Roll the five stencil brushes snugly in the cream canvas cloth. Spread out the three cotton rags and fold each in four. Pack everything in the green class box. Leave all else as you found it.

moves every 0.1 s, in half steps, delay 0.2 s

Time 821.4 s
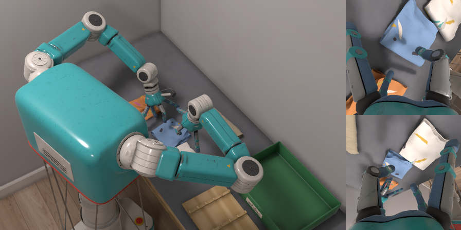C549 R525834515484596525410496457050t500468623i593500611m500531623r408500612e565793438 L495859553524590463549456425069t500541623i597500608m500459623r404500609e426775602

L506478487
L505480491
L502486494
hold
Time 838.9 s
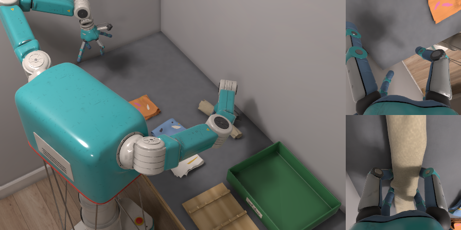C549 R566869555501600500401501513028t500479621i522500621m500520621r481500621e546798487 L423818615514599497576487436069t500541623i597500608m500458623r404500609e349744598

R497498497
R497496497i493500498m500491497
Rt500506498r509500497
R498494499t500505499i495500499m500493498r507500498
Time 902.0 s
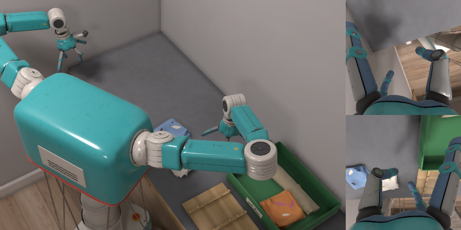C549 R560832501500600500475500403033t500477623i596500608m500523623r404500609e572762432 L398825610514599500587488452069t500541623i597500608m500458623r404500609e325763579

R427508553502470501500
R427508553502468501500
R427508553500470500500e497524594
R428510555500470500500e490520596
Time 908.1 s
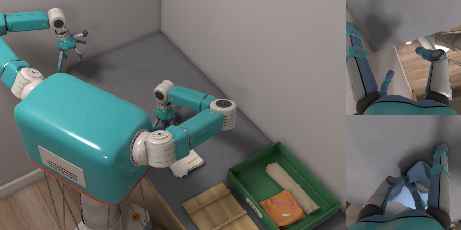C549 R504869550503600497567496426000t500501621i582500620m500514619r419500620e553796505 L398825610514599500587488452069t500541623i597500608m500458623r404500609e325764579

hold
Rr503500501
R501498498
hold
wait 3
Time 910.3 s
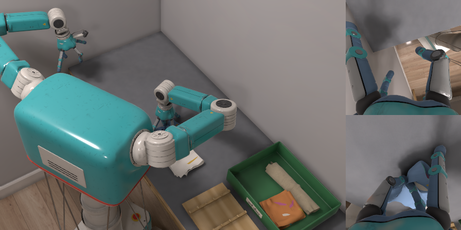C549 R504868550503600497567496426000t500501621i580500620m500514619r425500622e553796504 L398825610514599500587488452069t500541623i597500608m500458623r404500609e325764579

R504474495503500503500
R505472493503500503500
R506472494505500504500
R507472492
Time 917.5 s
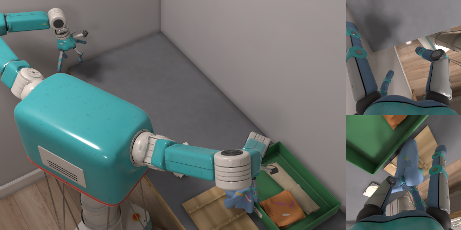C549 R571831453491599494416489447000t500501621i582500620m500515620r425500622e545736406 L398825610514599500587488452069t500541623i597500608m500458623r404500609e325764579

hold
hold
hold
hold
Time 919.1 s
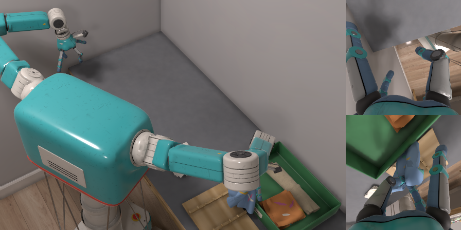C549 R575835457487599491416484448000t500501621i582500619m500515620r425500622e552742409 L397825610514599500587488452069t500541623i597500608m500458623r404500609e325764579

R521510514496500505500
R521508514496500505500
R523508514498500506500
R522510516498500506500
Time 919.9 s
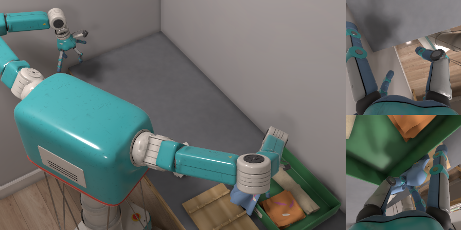C549 R585840463479597486418474449000t500501621i582500619m500515620r425500622e563755415 L398825610514599500587488452069t500541623i597500608m500458623r404500609e325764579

R521510514497500503500
R521510514499500504500
R521512514
R521512514499500502500
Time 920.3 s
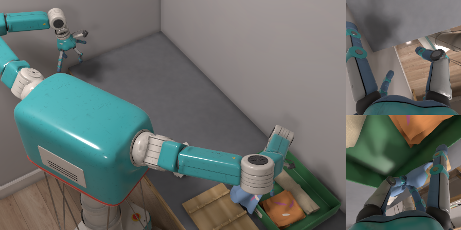C549 R589843466476596483419471450000t500501621i583500619m500515620r425500622e567762419 L398825610514599500587488452069t500541623i597500608m500458623r404500609e325764579

R519514513497500501500
R519514513497500501500
R519514513
R519514513
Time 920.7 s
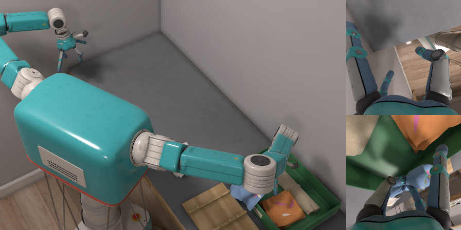C549 R594847469474595482419469450000t500501621i583500619m500515620r425500622e570767423 L398825610514599500587488452069t500541623i597500608m500458623r404500609e325764579

R517516512
R518518510
R518518510
R518516510503500499500
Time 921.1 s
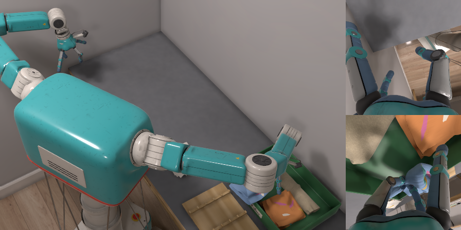C549 R598850472474595482419468450000t500501621i583500619m500515620r425500622e572772427 L398825610514599500587488452069t500541623i597500608m500458623r404500609e325764579

R515516512503500497500
R515518512504500495500
R518518510504500495500
R516516510505500493500
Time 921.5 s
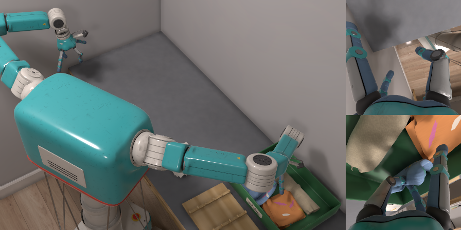C549 R602855474475595483419470449000t500501621i583500619m500515620r425500622e573777430 L398825610514599500587488452069t500541623i597500608m500458623r404500609e325764579

R516516510505500491500
R515516512508500490500
R512514508508502490500
R511510506505502491500
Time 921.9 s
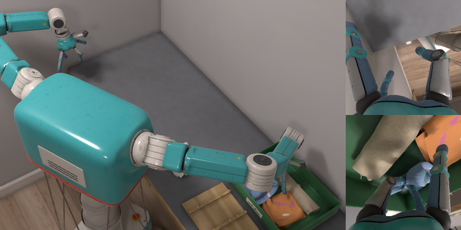C549 R605859476480597487418476448000t500501621i583500619m500515620r425500622e574779432 L398825610514599500587488452069t500541623i597500608m500458623r404500609e325764579

R505504504
hold
hold
hold
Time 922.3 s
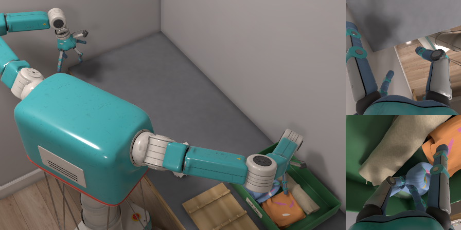C549 R607861478485598490416482448000t500501621i583500619m500515620r425500622e574780432 L398825610514599500587488452069t500541623i597500608m500458623r404500609e325764579

Rt500495500i501500499m500508502r502500501
hold
R501498498t500495500
Rt500494500i503500498m500508502
Rt500494500m500508502
R498498499t500493500m500508501
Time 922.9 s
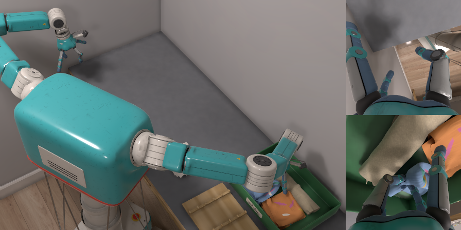C549 R608861478485598490416482448010t500497621i580500620m500521621r427500623e574780432 L398825610514599500587488452069t500541623i597500608m500458623r404500609e325764579

Rt500491501m500507500
Rt500490502m500507500
Rt500492502m500507500
hold
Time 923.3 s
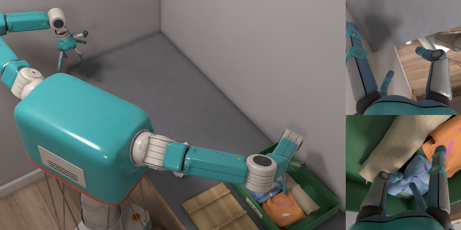C549 R607861478485598490416482448027t500489621i581500620m500529623r427500623e574780432 L398825610514599500587488452069t500541623i597500608m500458623r404500609e325764579

hold
Rt500499500
hold
hold
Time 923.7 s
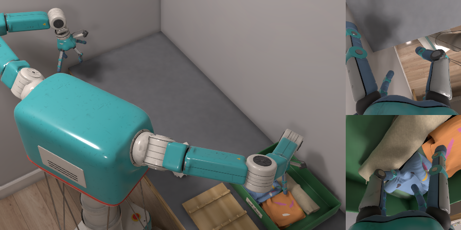C549 R607861478485598490416482448041t500481623i581500620m500536623r427500623e574780432 L398825610514599500587488452069t500541623i597500608m500458623r404500609e325764579

R502490501
R502482501503500499500
R504470501504500495500
R504462501505500493500
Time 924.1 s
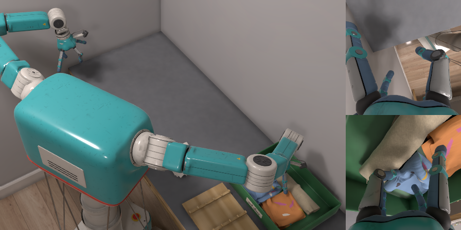C549 R608860478485598490416482448042t500480623i581500620m500536623r427500623e574780432 L398825610514599500587488452069t500541623i597500608m500458623r404500609e325764579

R504456501505500493500
R500456500504498495500
R498456499504498495500
R496456499504498495500
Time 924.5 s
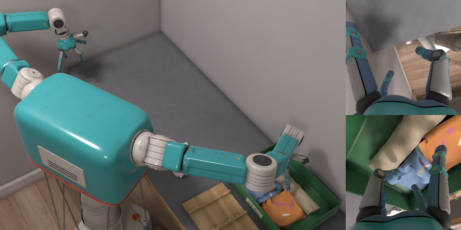C549 R609852479490599493416488448042t500480623i581500620m500536623r427500623e573776429 L398825610514599500587488453069t500541623i597500608m500458623r404500609e325764579

R490458499504496495500
R486458497504494495500
R480460495504490495500
R478462497504488495500
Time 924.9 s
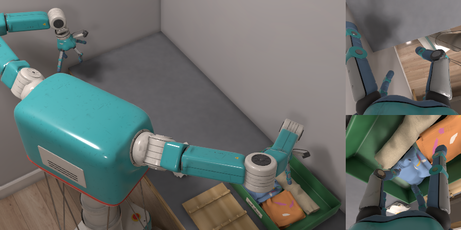C549 R607844479494600496417492445042t500480623i582500620m500536623r427500623e571770426 L398825610514599500587488452069t500541623i597500608m500458623r404500609e325764579

R476464496504488495500
R478464497504490495500
R480470495503492497500
R486478497503492497500
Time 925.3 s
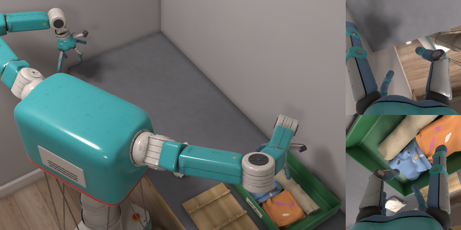C549 R603836478498600498421497438042t500480623i582500620m500536623r427500623e568763421 L398825610514599500587488452069t500541623i597500608m500458623r404500609e325764579

R492488497
R496494499
hold
hold
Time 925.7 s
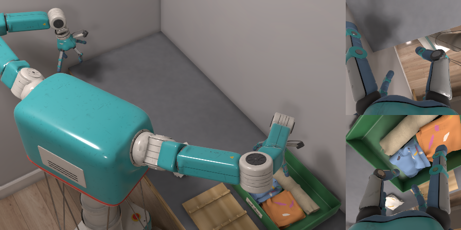C549 R600832478500600500424500435042t500480623i582500619m500536623r427500623e566758418 L398825610514599500587488452069t500541623i597500608m500458623r404500609e325764579

R501502490495502496500
R504508482490506492500i502500499
R503514472485510488500
R504518465480510485500i501500499
R506520460479512482500
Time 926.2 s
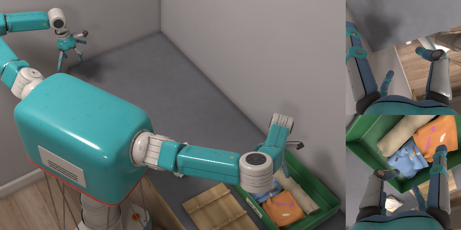C549 R601833476503600496423500436042t500480623i582500619m500536623r427500623e566758418 L398825610514599500587488452069t500541623i597500608m500458623r404500609e325764579

R505522461479512482500i498500501
R504526463479510482500i495500502
R502532469480508485500i495500503
R501538479483506488500i495500503
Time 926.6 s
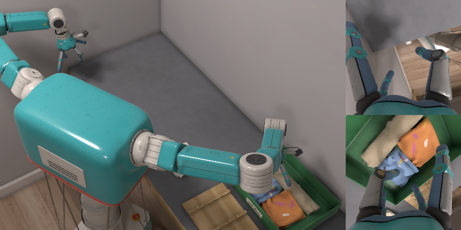C549 R602838468514597480418500443042t500480623i582500619m500536623r427500623e566759418 L398825610514599500587488452069t500541623i597500608m500458623r404500609e325764579

R498542487486502491500i495500502
R497538490490502492500i498500501
R498530495492500493500i499500500
R498516499i498500500
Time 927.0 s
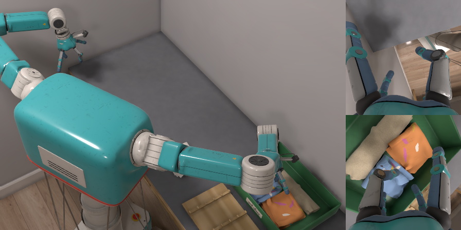C549 R602846463521592467415500447042t500480623i576500622m500536623r427500623e568765420 L398825610514599500587488452069t500541623i597500608m500458623r404500609e325764579

Ri498500500
Ri498500501
hold
R501498498
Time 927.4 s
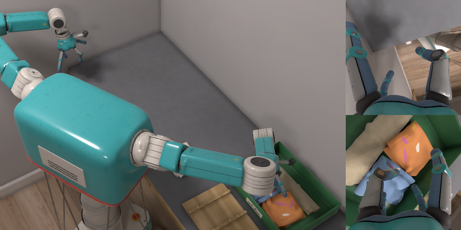C549 R602850462524590463415501447042t500480623i573500623m500536623r427500623e569768422 L398825610514599500587488452069t500541623i597500608m500458623r404500609e325764579

R502504494
R506512489
R508514488
R509512486
R510508484
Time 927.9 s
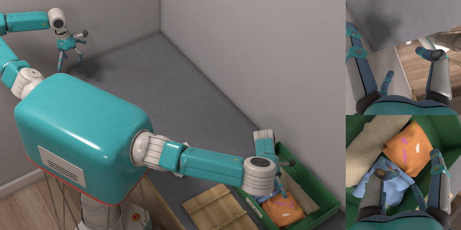C549 R603852461524590463415501447042t500480623i573500624m500536623r427500623e569768421 L397825610514599500587488452069t500541623i597500608m500458623r404500609e325764579

R510504482
R510502482
R510500482
R510498482
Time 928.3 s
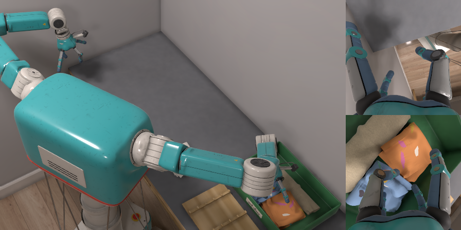C549 R605854458524590463415501447042t500480623i573500624m500536623r427500623e569768421 L398825610514599500587488452069t500541623i597500608m500458623r404500609e325764579

R511498481
R513498481
R513498481
R510496482
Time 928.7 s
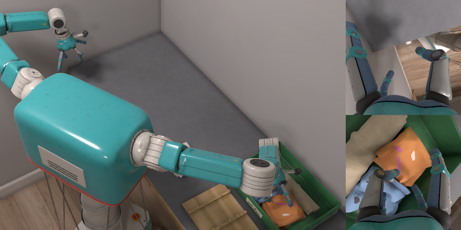C549 R607854454524590464416501446042t500480623i573500624m500536623r427500623e568767419 L398825610514599500587488452069t500541623i597500608m500458623r404500609e325764579

R510494482
R510488484
R509484486
R506480489
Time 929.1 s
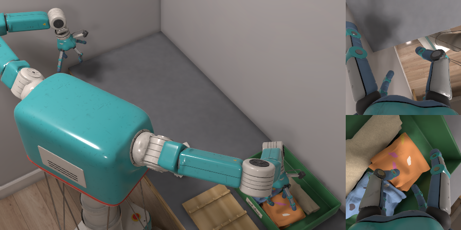C549 R610854450524590463416501446042t500480623i573500624m500536623r427500623e568765418 L398825610514599500587488452069t500541623i597500608m500458623r404500609e325764579

R503478492
R501476496
R500476500
R499476502
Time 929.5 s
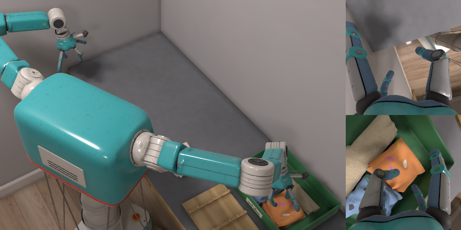C549 R611850448524590464415501447042t500480623i573500624m500536623r427500623e566762417 L398825610514599500587488452069t500541623i597500608m500458623r404500609e325764579

R499476502
R499476502
R498476499
R498476499
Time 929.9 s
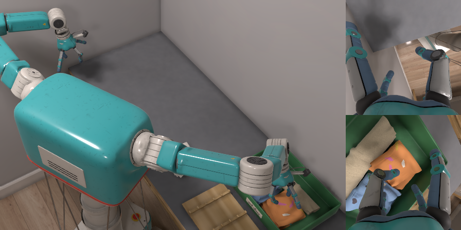C549 R611846448524590464415501447042t500480623i573500624m500536623r427500623e565760416 L398825610514599500587488452069t500541623i597500608m500458623r404500609e325764579

R498476499
R499478502
R500480500
R500486500
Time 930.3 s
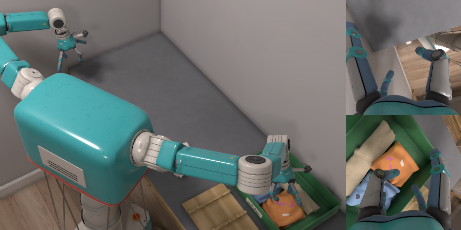C549 R611841448524590464415501447042t500480623i573500624m500536623r427500623e564757416 L398825610514599500587488452069t500541623i597500608m500458623r404500609e325764579

hold
hold
hold
hold
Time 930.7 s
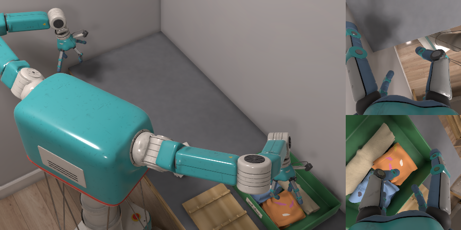C549 R611839449524590464415501447042t500480623i573500624m500536623r427500623e563756415 L398825610514599500587488452069t500541623i597500608m500458623r404500609e325764579

R492492504501498503500t500496500i524500485m500496500r477500486
R487484508502494505500m500489500
R480476514504488508500m500489500
R474470519505484510500t500501500m500499500
R467462522506482513500t500508497i501500499m500493497r499500499
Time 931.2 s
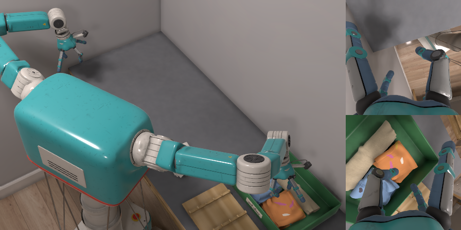C549 R609837450523591465417500444040t500477623i592500612m500530623r408500612e563755415 L398825610514599500587488452069t500541623i597500608m500458623r404500609e325764579

R458460530507478515500t500501500i502500498m500498500r499500499
R447464537507474515500t500504498i501500499m500490497r501500500
R439474542507472515500t500508496i498500501m500484494r503500503
R432484544506470515500t500497501i502500498m500502501r499500499
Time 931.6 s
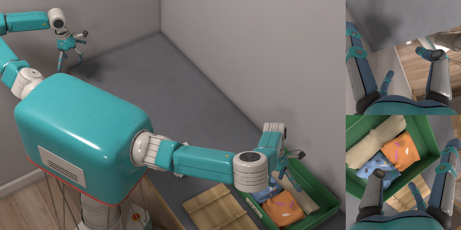C549 R601830456518595473427495432031t500481622i594500611m500525622r405500610e560750413 L397825610514599500587488452069t500541623i597500608m500458623r404500609e325764579

R429492545504470512500t500493503m500505503
R429496547505472510500i504500497
R426498549505472510500
R427498547505470510500i503500497r499500499
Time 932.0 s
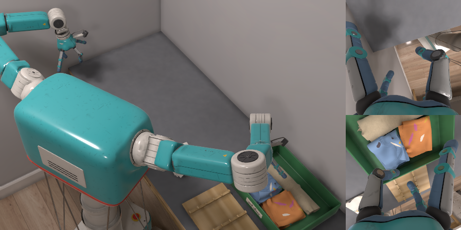C549 R587827467514597481444492418030t500479623i592500612m500522622r405500609e559749413 L398825610514599500587488452069t500541623i597500608m500458623r404500609e325764579

R429498545505470510500i502500498
R429496547505472510500i502500498
R429498547504472512500
R429502547505472510500e529532533
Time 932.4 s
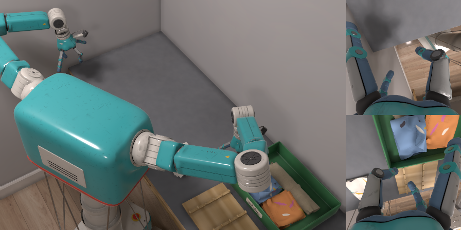C549 R571827478510599487464491407033t500477623i595500609m500523623r404500608e562752416 L398825610514599500587488452069t500541623i597500608m500458623r404500609e325764579

R429506547506472508500e530536542
R429512545504472506500
R430522543504472506500
R430524543504472506500
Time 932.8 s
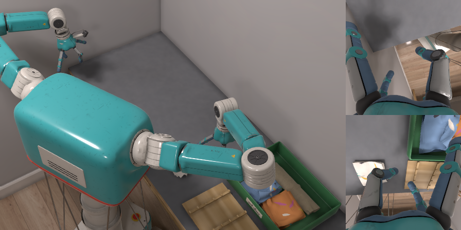C549 R556829489506600492485493401033t500477623i596500608m500523623r404500608e568760423 L397825610514599500587488452069t500541623i597500608m500458623r404500609e325763579

R432524544504474506500
R432524544505474504500
R430524543505474504500
R430524543503474503500
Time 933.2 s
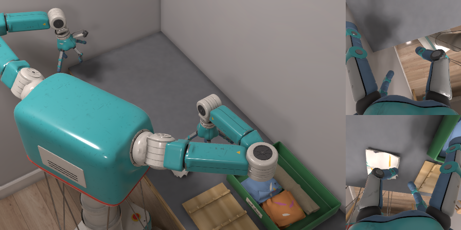C549 R541835499503600496506495400033t500477623i596500608m500523623r404500608e575773437 L398825610514599500587488452069t500541623i597500608m500458623r404500609e325764579

R432524544503472503500
R434532543504470506500
R439540540503470503500
R448546535503472503500
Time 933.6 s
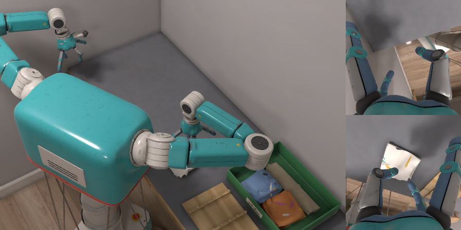C549 R526841509501600498527498404033t500477623i596500608m500523623r404500608e576786456 L398825610514599500587488452069t500541623i597500608m500458623r404500609e325764579

R460548529502474501500
R469544521502476501500
R475538517502480501500
R482528511500486500500
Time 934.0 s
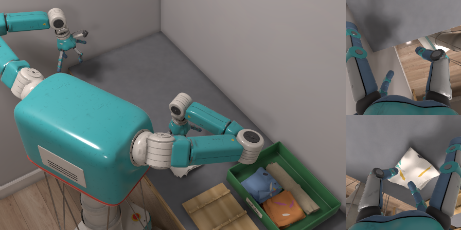C549 R516852516500600499546499411033t500477623i596500608m500523623r404500608e571798470 L398825610514599500587488452069t500541623i597500608m500458623r404500609e325764579

R487518506500490500500
hold
R498500499
R500498500
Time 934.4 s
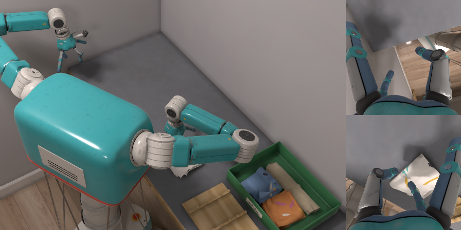C549 R512857519500600499555500416033t500477623i596500608m500523623r404500608e569803474 L398825610514599500587488452069t500541623i597500608m500458623r404500609e325764579

hold
R501498498t500496500m500504501
R504502495498500499500
R508508490m500503500
R508512488497500497500m500502500
R508512488497500497500
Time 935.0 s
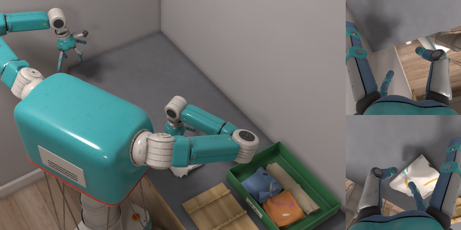C549 R513858519500600499555499416038t500474623i596500608m500526623r404500608e569803474 L398825610514599500587488452069t500541623i597500608m500458623r404500609e325764579

R505514491
R505516493498500499500
R504518495
R501518496
